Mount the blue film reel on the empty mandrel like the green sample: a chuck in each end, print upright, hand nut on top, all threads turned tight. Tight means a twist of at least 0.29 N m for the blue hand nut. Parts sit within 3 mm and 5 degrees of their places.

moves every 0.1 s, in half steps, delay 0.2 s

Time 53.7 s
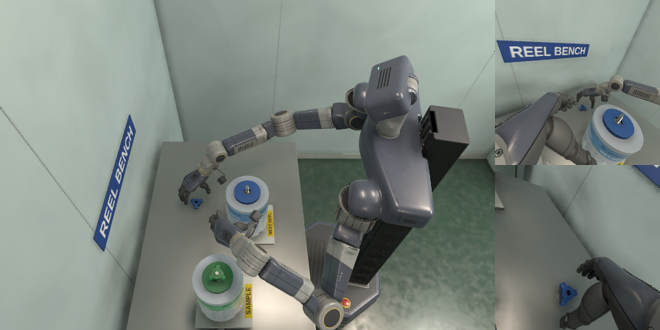C553 R448812443500600500411500454088t515496624i521598625m504599625r488599621l472599605e537758496 L490752383525570567594500465096t515514622i521393623m504392624r488393621l472396603e555770319

hold
R501498503
R501498504 L503500505
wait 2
R504498501
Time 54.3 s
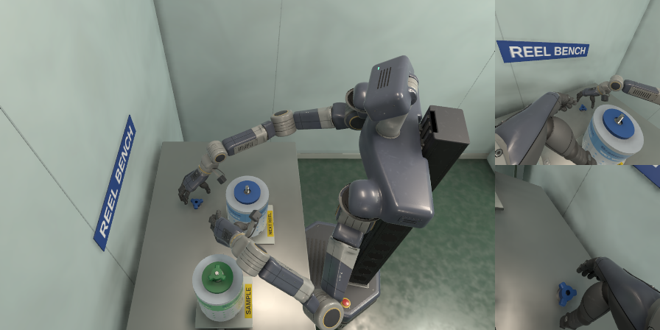C553 R447812443500600500411500454088t515496624i521598625m504599625r488599621l472599605e537758496 L490752383524570567594500465096t515514622i521393623m504392624r488393621l472396603e555770319

hold
R504508501t500508500i500492500m500492500r500491500l500493503
R502522501t500503500i500498500m500499500r500494500l500495502
R502534501t500513501i500493501m500497500r500495500l500496502e501504492
R502540501t499504500i500496500m500495500r500495500l500498501
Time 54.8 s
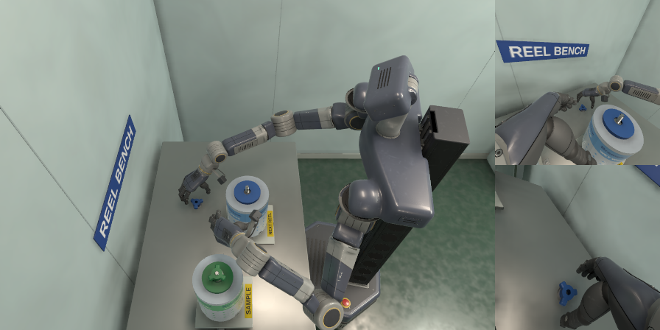C553 R448813443500600500411500454080t515499625i521594626m504595625r488594621l472596607e538759496 L490752383524570567594500465096t515514622i521393623m504392624r488393621l472396603e555770319

R502540501i500496500m500495500l500496502
R504536501t500500499i500498499m500495500
R503524503m500499500
Rt501514499i500493500m500496499
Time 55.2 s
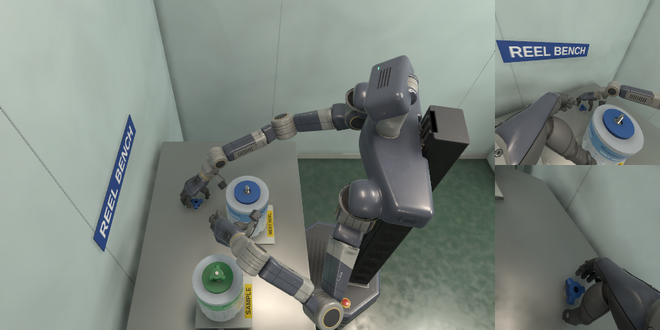C553 R447822443500600500411500454070t515505625i521590626m504591626r488589621l472591608e538761494 L490752383524570567594500465096t515514622i521393623m504392624r488393621l472396603e555770319

Rt500501500i500498500m500497500
Rm500498500
hold
R502498501t500504500i500495500m500495500r499495500l500495500
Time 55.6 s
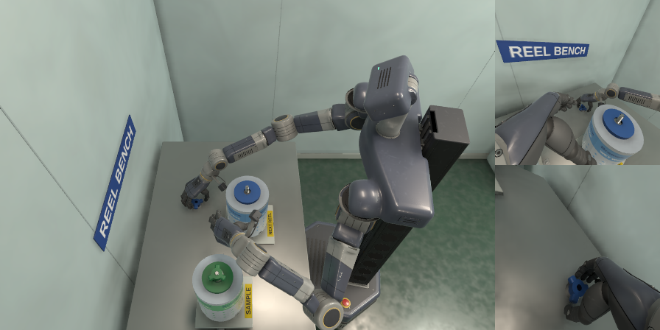C553 R448824443500600500411500454060t515511624i521586625m504587625r488588621l472590609e538762493 L490752383524570567594500465096t515514622i521393623m504392624r488393621l472396603e555770319

Rt500504500
Rt500504500i500495500m500495500r500495500l500495500
Rt500504500i500495500m500495500r500495500l500495500
Rt500504500i500495500m500495500r500495500l500495500
